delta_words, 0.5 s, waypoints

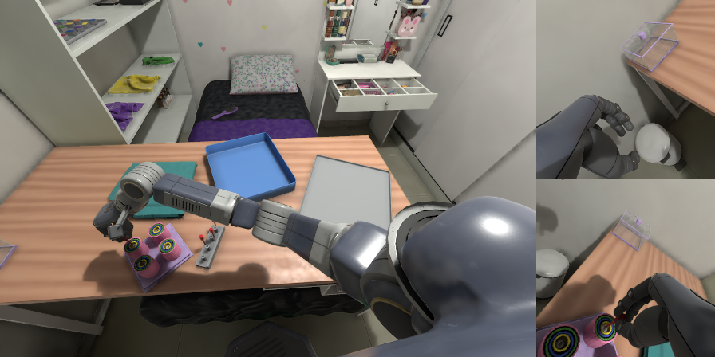R -396 539 263, -8 99 -6, -100 -8 -2, 0, tips 15 39 124, 25 55 126, 6 53 125, -10 43 56, -22 42 51. L -579 499 -19, 0 100 0, 98 0 -19, 29, tips 14 -25 124, 24 -69 125, 6 -69 125, -10 -40 66, -21 -39 60. Base. Head -26 49. Camera 665, 0 75 66, 100 0 0

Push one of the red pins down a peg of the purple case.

R down 31 near 1 tipaway 0 close 1t504511496i497490496m500498499r500500500l501499500 L right 0 close 1t500500500m500500500r500500500l500500500 B500500500
